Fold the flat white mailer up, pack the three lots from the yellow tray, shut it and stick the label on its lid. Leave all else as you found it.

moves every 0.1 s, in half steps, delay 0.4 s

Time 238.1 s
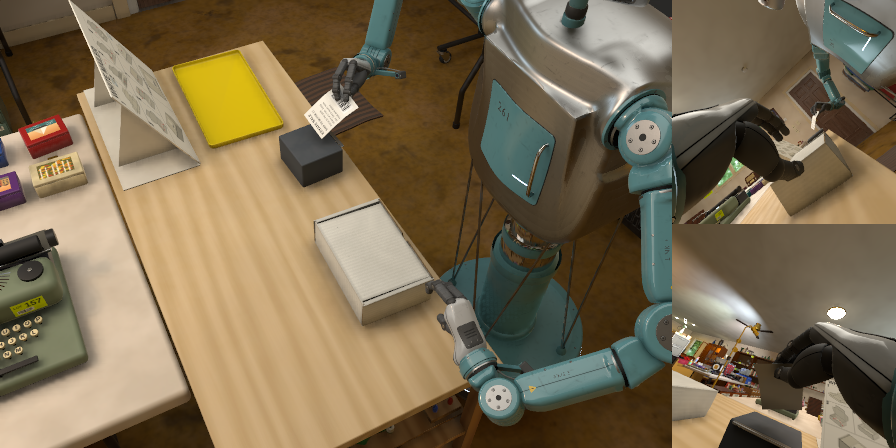C549 R504741556472531409466408479000t514545623i522553624m503558624e541686626 L547755424465556575524583449046t515484624i521423625m504423625e629720387

Rt507518492
R505500477498502498500 L491496507495500497500t500495500i500505500m500504500
R513500435493504497500 L475492520485500492500
R517500409492504497500 L462488528476500489500t500495500i500505500m500504500
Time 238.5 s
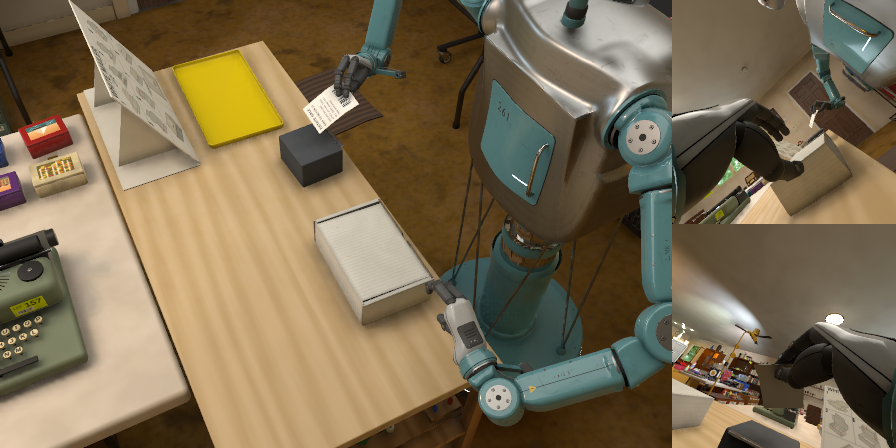C549 R504740557472529408468407481000t513545623i520553624m504558624e541686626 L547755424465556575524583449046t515484624i521423625m504423625e629720387

R520500400492504497500 L458488530474500488500t500496500i500504500m500504500
R520500402490504497500t508519491i500484492 L458486530474500488500
R520500402489504496500t508518492i500485493 L460486530474500488500t500501500i501500500m500499500
R520500400489504496500 L460486530474498488500t500492499i500505499m500502500
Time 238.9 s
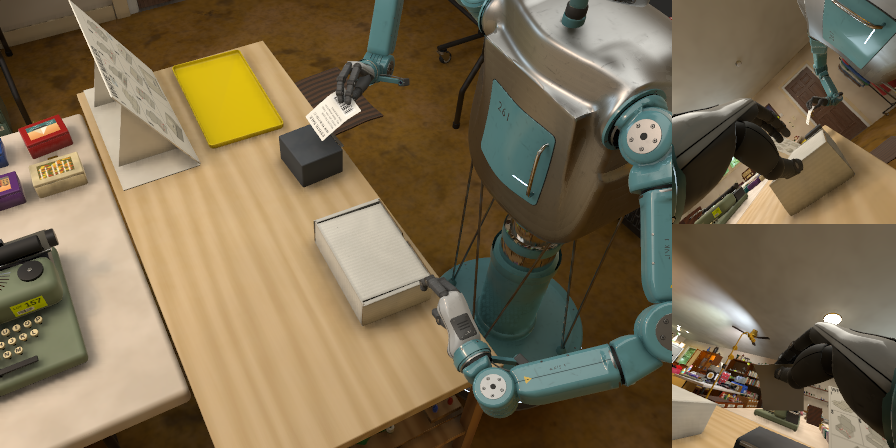C549 R506740548471526408466407484000t513545623i520553624m504558624e539688625 L544754426467563571527578443038t515480624i521427625m504427625e628719387

R522500400492504497500t508519491i499484492 L460488530474498488500t500499500i500501500m500501500
R520500402492504497500t507518492i496486493e464558436 L462488530474500488500t500495500i500503500
R520500402491504495500t507521490i495484492m500493497e467558428 L462488530474500488500t501486497i500509498m500505499
R520498400491504495500t507520491m500494497e473560423 L462488528474500488500t500498500i500501500m500501500
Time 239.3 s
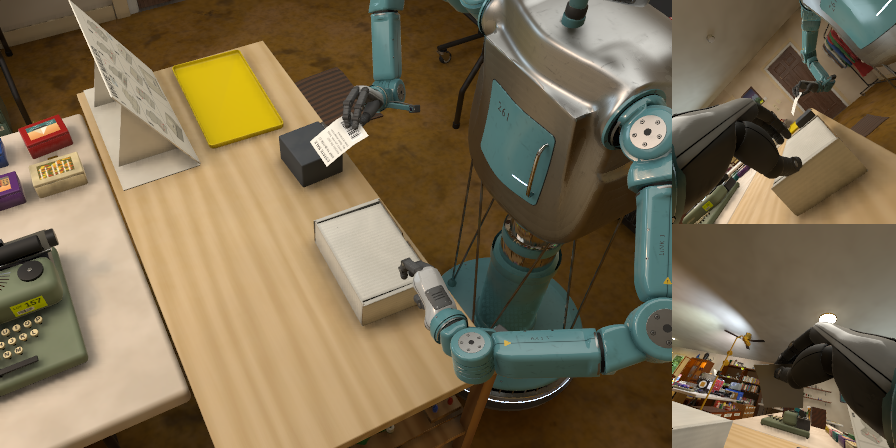C549 R510739526468520407464407493000t514545623i522553624m504558624e531698617 L535752433474578557533562429033t515478624i521430625m504429625e622714384

R520498402490506497500t508521490m500493497e482562420 L462488528474500490500t500505501i500496501m500499501
R520500402490506497500t509524488i499481491e490560415 L462488530474500488500t499509502
R520500402491504495500t509527486i499479489m500492496e495556412 L462488530474500488500
R522504404491504495500e503554411 L462490530474500488500
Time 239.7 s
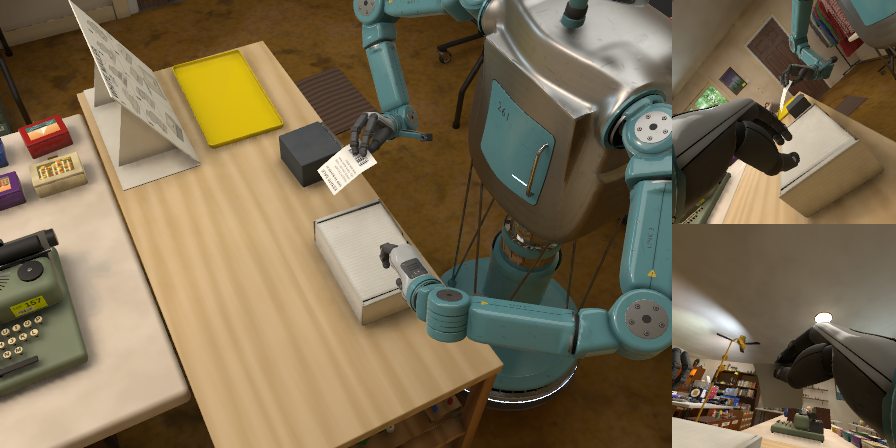C549 R514739504466514407461408501000t514545623i521553624m504558624e524711604 L527750439482590540539544419017t516467623i521437624m504433624e612708383

R523510410492504497500e511550411 L460490530474500488500
R523522434493502497500t510526486 L460488530474500488500
R525544474498502498500 L460490532474500488500
R518544501t509523488i498481490m501492497 L469492525478498491500
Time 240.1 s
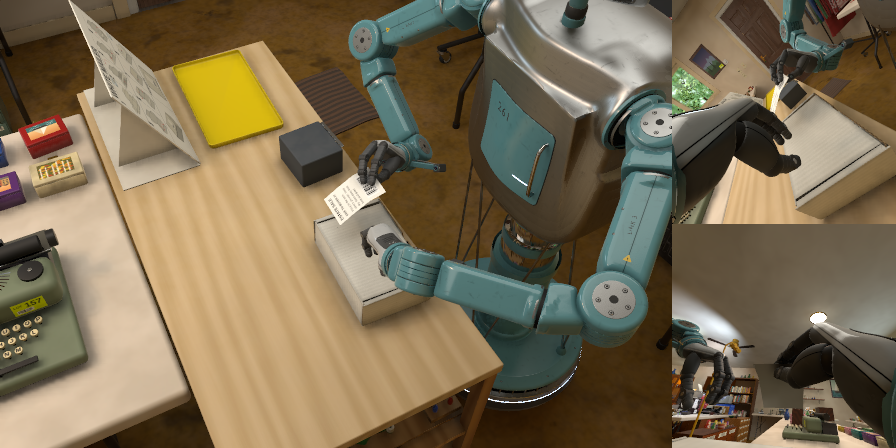C549 R518739483463507408459409509000t514545623i521553625m504558624e521724585 L519748444490597522541524412029t515475624i521431625m504431625e599701385

R509524505t509517492i499485493m500495498 L486494512
R504506499
Ri496484492
hold
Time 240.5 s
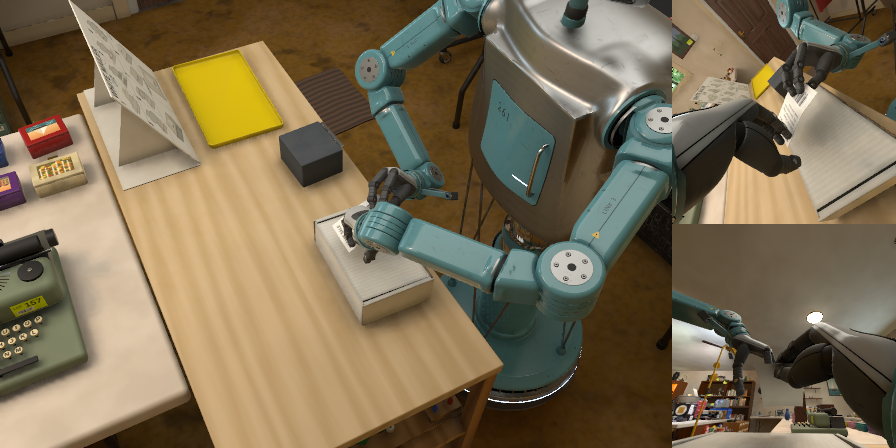C549 R523745472460504408458410514000t514545623i521553625m504558624e525733571 L511746450499600503543503410029t515475624i521431626m504431625e584694392

R496504499 L496506511
R489510494503500504500 L487512524e478500517
R484516490503502508500i492485491m501494497 L481518535
R482518490501504508500 L479518537
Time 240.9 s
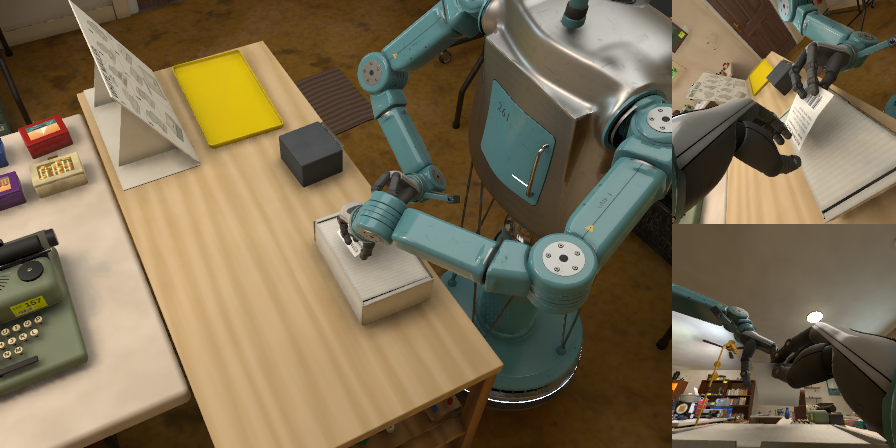C549 R523747472461504408458410514000t518544623i528551624m504558624e526735570 L510746451500600500543500410029t515475624i521431626m504431625e581692394

R489518492501502504500 L481518537
R495518495t509519492i500485494m500495498 L481516537
R498516500 L484522529
L492530515
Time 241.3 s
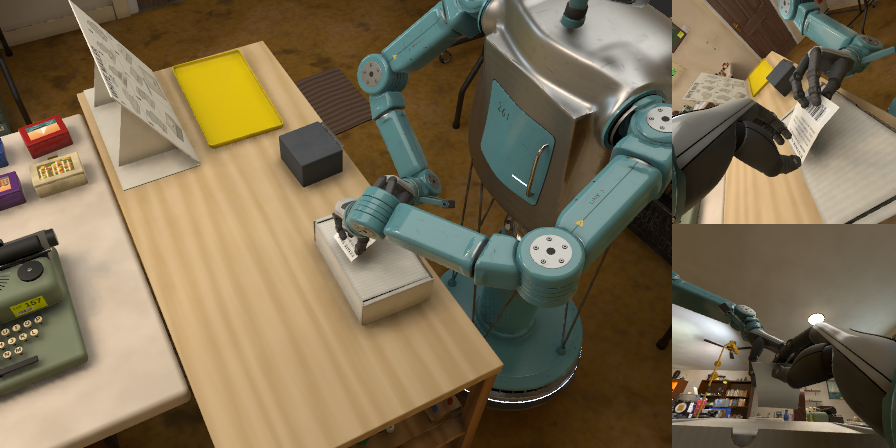C549 R521749471460504408461409513000t517544623i525552624m504558624e526735569 L508748455500600500543500410029t515475624i521431626m504431625e577692397

Rt507519491i496483491m500496498 L499536504
L502536500
L502532500
L502526500
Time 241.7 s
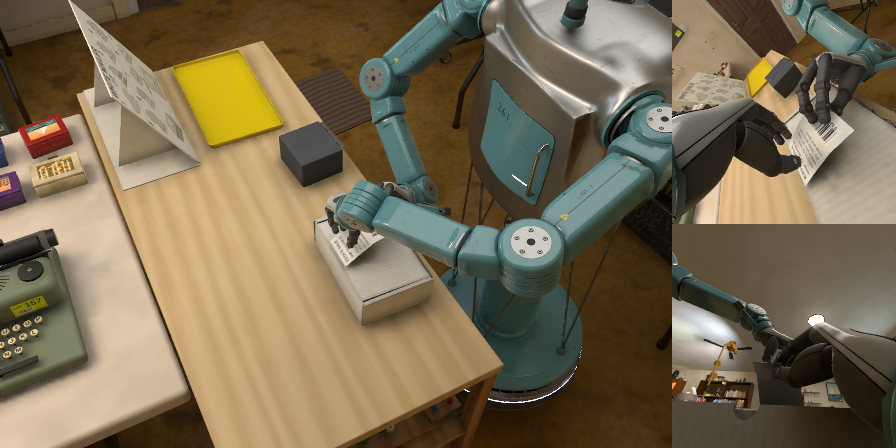C549 R520753470459504409463408513000t517544623i523553625m504557624e527737567 L504752463500600500543500410029t515475624i521431626m504431625e572694403

L502518500
Rt507521490 Li500499500
Rt507524488i497481490m500495498
Rt507527486i497479488 L502510498
